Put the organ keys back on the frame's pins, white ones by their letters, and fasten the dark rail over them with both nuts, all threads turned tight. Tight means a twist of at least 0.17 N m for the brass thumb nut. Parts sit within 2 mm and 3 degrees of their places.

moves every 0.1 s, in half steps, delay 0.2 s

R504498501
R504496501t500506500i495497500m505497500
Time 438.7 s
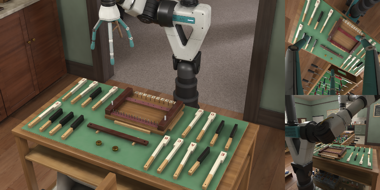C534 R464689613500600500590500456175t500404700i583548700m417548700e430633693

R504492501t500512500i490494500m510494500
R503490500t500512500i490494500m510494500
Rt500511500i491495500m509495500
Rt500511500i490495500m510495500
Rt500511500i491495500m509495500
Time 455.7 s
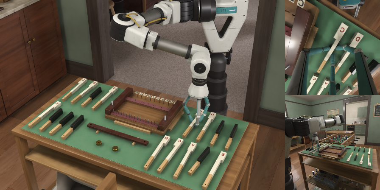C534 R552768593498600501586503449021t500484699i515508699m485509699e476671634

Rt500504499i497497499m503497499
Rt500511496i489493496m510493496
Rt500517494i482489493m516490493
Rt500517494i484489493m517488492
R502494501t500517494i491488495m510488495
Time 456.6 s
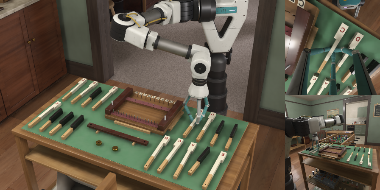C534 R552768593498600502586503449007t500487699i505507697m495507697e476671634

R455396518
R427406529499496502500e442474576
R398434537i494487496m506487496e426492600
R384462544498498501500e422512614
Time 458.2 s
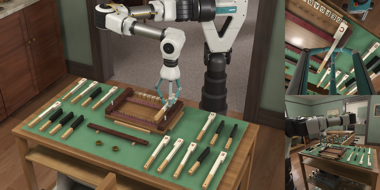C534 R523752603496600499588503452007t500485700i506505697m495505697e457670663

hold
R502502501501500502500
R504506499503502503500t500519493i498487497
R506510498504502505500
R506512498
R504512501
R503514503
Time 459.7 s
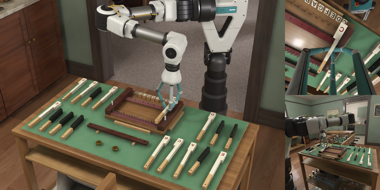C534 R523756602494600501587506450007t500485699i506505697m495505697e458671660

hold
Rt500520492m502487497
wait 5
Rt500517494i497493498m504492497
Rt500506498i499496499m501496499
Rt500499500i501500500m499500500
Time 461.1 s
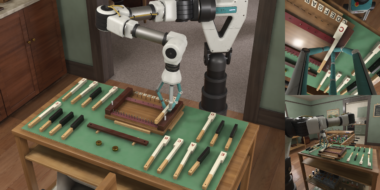C534 R523756602494600501587506450010t500482699i506505697m495506697e458671660

Rt500495500i510505502m489504502
Rt500498500i511505502m488505502
Rt500501500i511505502m489504502
Ri510504503m492503502
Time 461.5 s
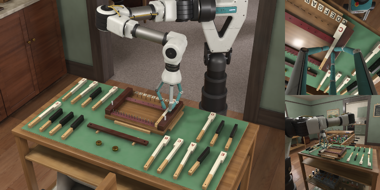C534 R523756602494600501587506450020t500478699i511507697m489508698e458671660

Rm494503502
Ri507503503
R503500503500500500500m497502501
R503498503m498501501
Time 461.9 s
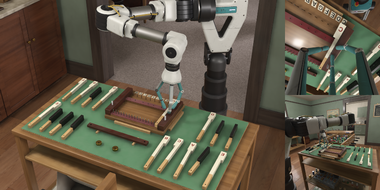C534 R523756602494600500587505450031t500479699i519510699m479511700e458670660

R503492503m499501501
R501484504i505503502m501500500
R501476504i503503502m503499500
R501474502i498500500m504498499
R502478501i495498498
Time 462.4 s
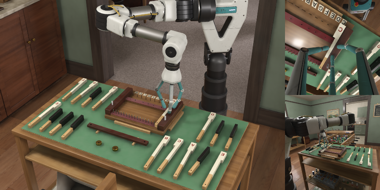C534 R523755602494600501587505450035t500479699i523513701m478512700e458670660

R502484501i495497498
hold
Rm501500500
hold
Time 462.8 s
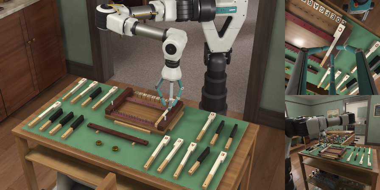C534 R523752602494600501587505450030t500479699i519511700m481511700e458670661

R502496501
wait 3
R512486498t500497500i502501500m497501500
R525476494
R551474482500498500500i502501500
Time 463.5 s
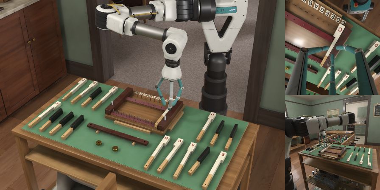C534 R523751602494600501587505450029t500479699i518511700m482511700e458669660

R575480473
R600490463501496498500e552474417
R615494459e566470407
R623496456501498496500
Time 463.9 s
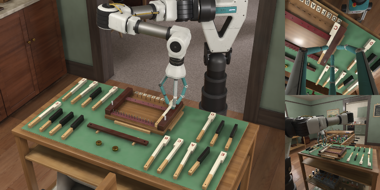C534 R529748600494600501587505451034t500476699i520512700m479512700e461667655

R625498458
R623506458501496496500
R617518460
R594536467
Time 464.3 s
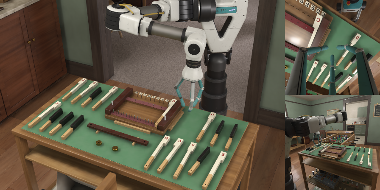C534 R547748593495600501588505452034t500476699i520512700m479512700e473662639

R570552476499498496500e549520454
R540558488
R520554496
R508538500
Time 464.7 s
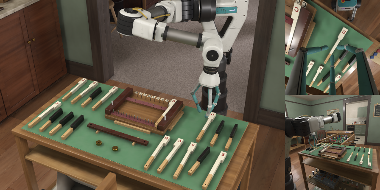C534 R562753587496600502588504453034t500476699i520512700m479512700e485663627

R502524501
hold
R501506504
hold
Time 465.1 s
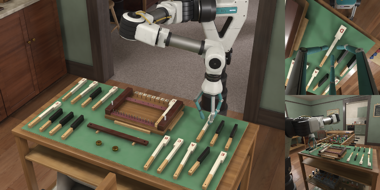C534 R565760586498600502589503454034t500476699i520512700m479512700e487666625

hold
hold
hold
R502516501
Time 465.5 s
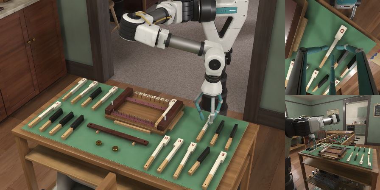C534 R565761586498600501589503454034t500476699i520512700m479512700e487667625

R505532503t500501500i499499500m501500500
R505540503t500504499i494497498m506497498
R505536503t500501500i498499500m502499500
R502524501t500503500i496498500m504498500
R501514502t500503501
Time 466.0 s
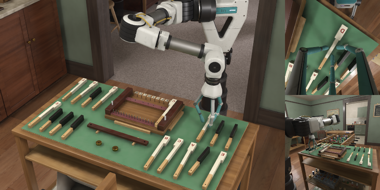C534 R565765586498600502589503454031t500478699i518511699m481511699e487669625

Rm503498500
Rt500501500i498499500
Rt500506498i491495497m509495497
Rt500502499i498499499m502499499
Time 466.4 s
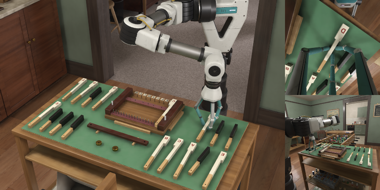C534 R565768586498600501589503454022t500482700i515509699m485509699e487671624

Rt500506498i494497498m506496498
Rt500512496i490493496m510493496
Rt500514496i486491494m515491494
Ri490491495m511491495
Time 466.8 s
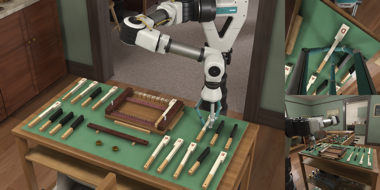C534 R565768586498600501589503454014t500484698i510507698m490507698e487671624

Rt500515495i492490496m508490496
hold
Ri493490496
hold
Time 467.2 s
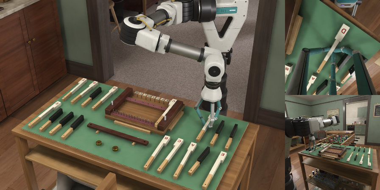C534 R565768586498600501589503454007t500486698i505506696m495506696e487671624

Ri493489496m507489496
hold
R502494501
R503478503
R501454504t500514495i494488496m506488496
R495424506501500502500e491458511
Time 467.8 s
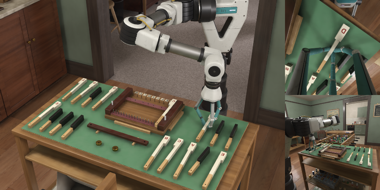C534 R565768586498600501589503454007t500485698i505506696m495506697e487671624

R484400509
R461392516i495489496m505489496
R435400528
R406430541502500501500
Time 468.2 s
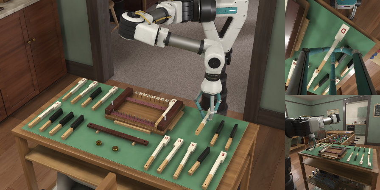C534 R564757587497600501589503454007t500485698i505505696m495505697e486666626

R387458549i496489497e413498591
R374482553503500503500e406512604
R371492556t500516495m504488497e411518611
R371496556t500515495i490492495m510492495
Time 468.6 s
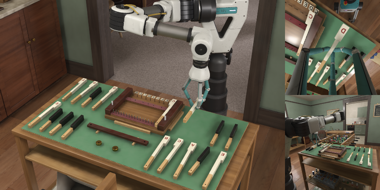C534 R549747593497600502589503454007t500485698i505505696m495505696e475662636

R375498555
R384502550
R400506543501500504500
R430518532
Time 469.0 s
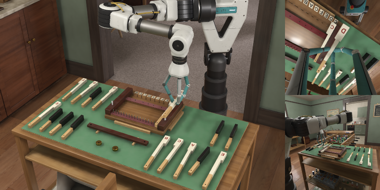C534 R529746601497600502589504454007t500485698i505505696m495505697e462665654

R458530519
R480528510
R493520504
hold
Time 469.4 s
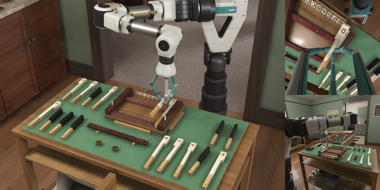C534 R517750605496600503589505454007t500485698i505505696m495505697e455671666

R503504503
hold
hold
R502498501
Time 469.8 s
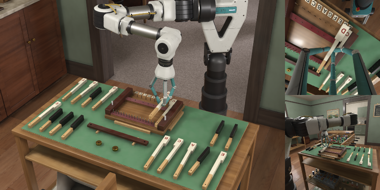C534 R517752606495600503589506454007t500485698i505505696m495505697e455672667

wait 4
R502502501
R501506502t500514496i491490495m510490495
R501512504
R501512504
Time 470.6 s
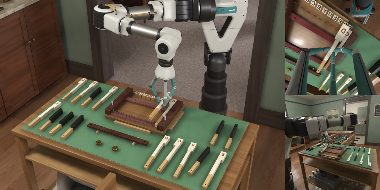C534 R517752606495600503589506454007t500485698i505505696m495505697e455672667

R503514503i490492495m510492495
R502514501
R502514501
R502512501
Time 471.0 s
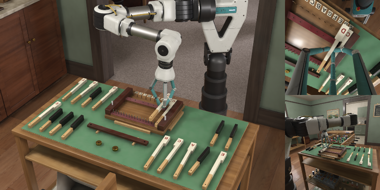C534 R517754606495600503589506454007t500485698i505506696m495506697e455672667

R502512501499500498500
R502512501
R501514502
R501514502
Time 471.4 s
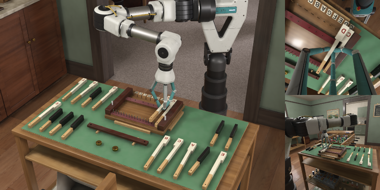C534 R517757606495600503589506454007t500485698i505506696m495506697e455673667

R501510502
R502506501
hold
hold
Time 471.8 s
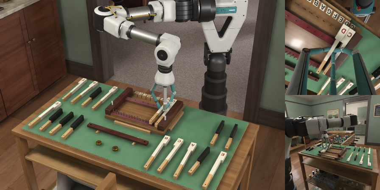C534 R517759606496600503589505454007t500486698i505506696m495506697e455674667

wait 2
Rt500507498i495495498m505495498
R502496501t500501500i500500501m501500500
R502494501t500499500i501500500m499501500
Rt500499500i501501500m499501500
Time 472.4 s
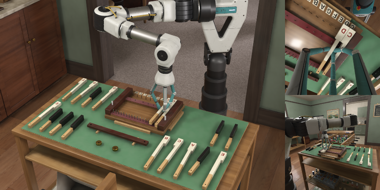C534 R517760606496600503589505454008t500485699i505506697m495506697e455674667

R502492501t500498499i502501499m498501499
R502490501t500498500i502501500m497501500
R501484502t500497500i503501500m497502500
R501478504t500498500i506502501m494502501
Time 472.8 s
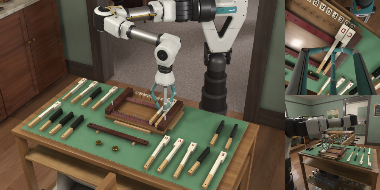C534 R517759606496600503589505454012t500482698i507507697m493507696e455674667

R501476504t500500501i506502501m494502501
R503476503t500501500i505501501m495501501
R502482501t500500501i504501502m496501502
R502488501t500499500i503501501
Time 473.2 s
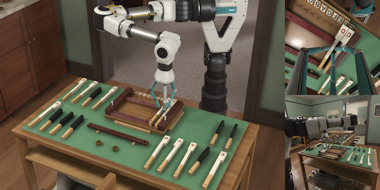C534 R517756606496600503589505454022t500480699i513509698m487509697e455673667

R502492501i502501501m497500501
Ri502500500
Rm499500500
hold
